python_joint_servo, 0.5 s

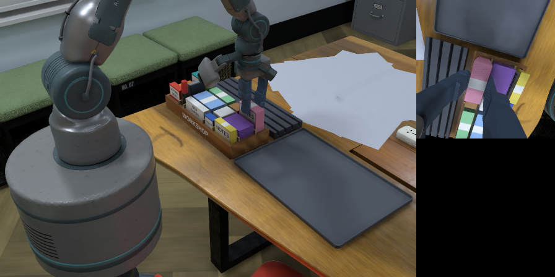R joints 25 29 120 1 31 -94, 449 -191 871, 0 1 -100, -93 36 1, 30. Torso joints 162. Base. Camera -513 -756 1556, 66 48 -58, 57 -82 -3
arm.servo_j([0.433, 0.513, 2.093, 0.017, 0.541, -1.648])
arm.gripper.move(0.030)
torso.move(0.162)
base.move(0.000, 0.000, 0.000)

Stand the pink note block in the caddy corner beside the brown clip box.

arm.servo_j([0.432, 0.537, 2.095, 0.018, 0.514, -1.649])
arm.gripper.move(0.026)
